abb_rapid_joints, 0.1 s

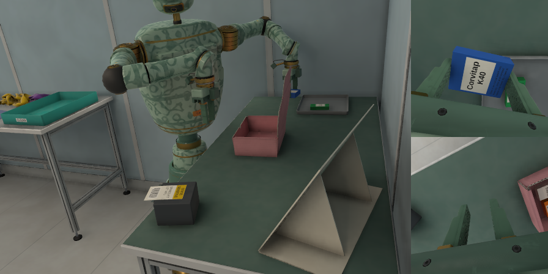R joints 92 31 -85 111 125 -116 93, 423 -102 191, 0 -1 -100, -43 90 -1, 30. L joints 85 113 -99 132 105 -87 70, 236 475 120, 0 0 -100, -43 90 0, 74. Torso joints 344. Base. Camera 1439 -661 595, -82 43 -38, 50 86 -12
T_ROB_R: MoveAbsJ [91.8,30.9,-85.2,110.9,125.4,-115.9,92.6], vmax, fine, tool0;
T_ROB_R: g_MoveTo 29.7;
T_ROB_L: MoveAbsJ [85.3,112.8,-98.7,131.5,105.5,-86.6,70.4], vmax, fine, tool0;
T_ROB_L: g_MoveTo 74.0;
Set_torso [343.8];
Set_base [0.0,0.0,0.0];

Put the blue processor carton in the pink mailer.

T_ROB_R: MoveAbsJ [91.8,30.9,-85.1,110.8,125.4,-115.9,92.5], vmax, fine, tool0;
T_ROB_L: MoveAbsJ [83.8,105.4,-97.9,139.2,103.2,-88.4,89.4], vmax, fine, tool0;
T_ROB_L: g_MoveTo 58.8;
